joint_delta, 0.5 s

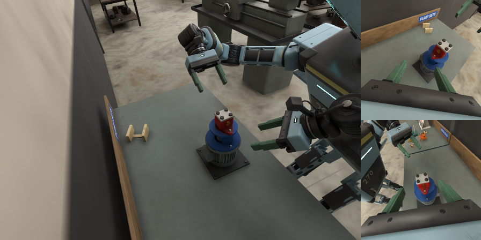R joints 98 47 -41 92 -54 93 -49, 486 -191 329, -17 81 -56, 98 21 1, 85. L joints 150 42 -101 140 67 -56 -106, 421 45 289, 59 -49 -64, -64 -77 0, 70. Torso joints 411. Base. Camera 660 361 715, -5 -72 -69, -98 18 -11

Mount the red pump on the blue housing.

done
